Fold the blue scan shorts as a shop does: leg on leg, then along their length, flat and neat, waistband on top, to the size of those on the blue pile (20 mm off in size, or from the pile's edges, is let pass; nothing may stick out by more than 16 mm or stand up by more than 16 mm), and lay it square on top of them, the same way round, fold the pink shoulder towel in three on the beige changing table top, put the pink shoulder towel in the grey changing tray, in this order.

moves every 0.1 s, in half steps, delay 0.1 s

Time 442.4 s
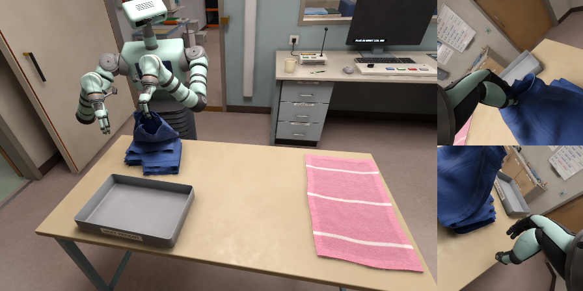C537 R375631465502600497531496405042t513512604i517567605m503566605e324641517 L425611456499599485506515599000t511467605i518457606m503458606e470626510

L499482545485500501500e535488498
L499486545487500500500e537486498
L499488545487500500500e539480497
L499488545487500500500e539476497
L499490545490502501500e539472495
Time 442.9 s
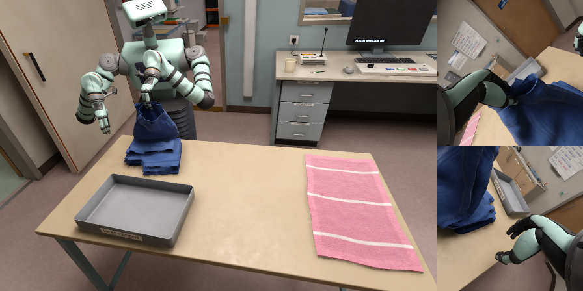C537 R375631465502600497531496405042t513512604i517567605m503566605e324641517 L425607467498596471505529596000t511467605i518457606m503458606e480623509

L499492545490502501500e537466496
L499492540490500501500e534462495
L499494534492500501500e525464498
L499496528494500500500e518474498
L498494520e512478498
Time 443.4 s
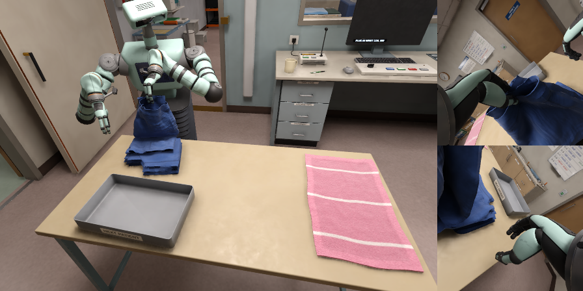C537 R375631465501600497531496405042t513512604i517567605m503566605e324641517 L424606477498592461506539592000t511467605i518457606m503458606e490613508

L500496513e508484499
L499496509500500500500e504494501
Le500504500
hold
hold
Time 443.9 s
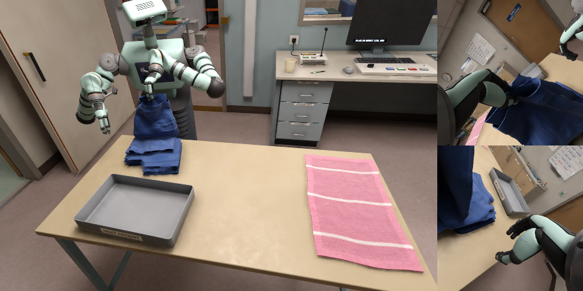C537 R375631465501600497531496405042t513512604i517567605m503566605e324641517 L424606480498591460506541591000t511467605i518457606m503458606e492608507

hold
hold
hold
L499494504
hold
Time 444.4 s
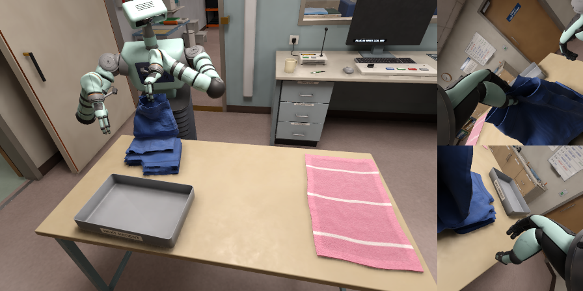C537 R375631465501600497531496405042t513512604i517567605m503566605e324641517 L424606480498592460506540591000t511467605i518457606m503458606e492608507

hold
hold
hold
B496500500
B483500500
B469500500
